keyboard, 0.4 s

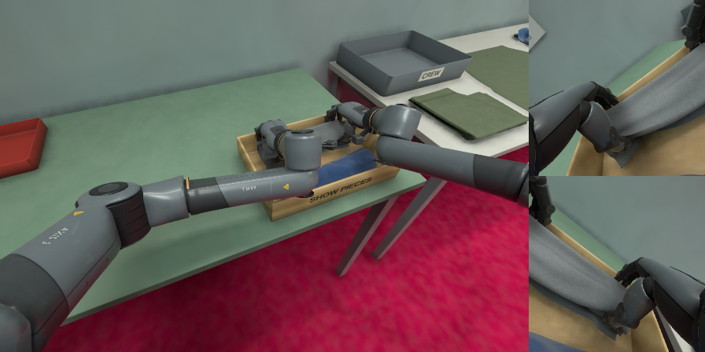R 219 473 604, -16 92 35, -36 -39 85, 59, tips 16 10 123, 27 86 125, 6 85 125, -15 79 121. L 27 473 527, -14 93 35, 36 37 -85, 59, tips 16 -7 124, 27 -83 124, 6 -83 125, -15 -76 121. Base. Head 0 49. Camera 535, 0 75 66, 100 0 0

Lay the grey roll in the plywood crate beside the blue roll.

R> d1 f3 s2 k1 x15 L> d1 f3 s3 k1 x15
